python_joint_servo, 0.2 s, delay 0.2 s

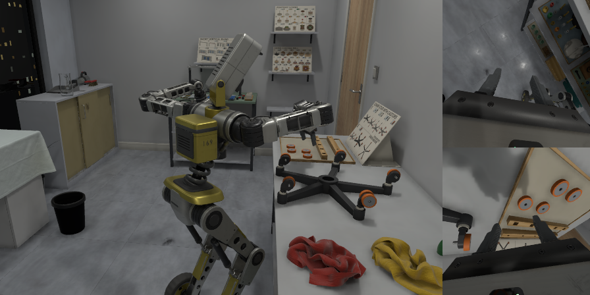R joints 101 22 -102 84 -102 68 -105, 581 -63 123, 45 6 -89, 12 98 12, 68. L joints 84 111 -67 121 -84 82 12, 316 468 182, 37 0 -93, 0 -100 0, 62. Torso joints 313. Base. Camera -799 -1153 634, 57 76 -31, 80 -60 0
right.servo_j([1.766, 0.382, -1.777, 1.467, -1.776, 1.193, -1.836])
right.gripper.move(0.068)
left.servo_j([1.471, 1.938, -1.173, 2.117, -1.458, 1.437, 0.210])
left.gripper.move(0.062)
torso.move(0.313)
base.move(0.000, 0.000, 0.000)

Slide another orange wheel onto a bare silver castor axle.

right.servo_j([1.671, 0.181, -1.845, 1.237, -1.875, 1.117, -1.960])
left.servo_j([1.472, 1.938, -1.173, 2.117, -1.457, 1.437, 0.210])
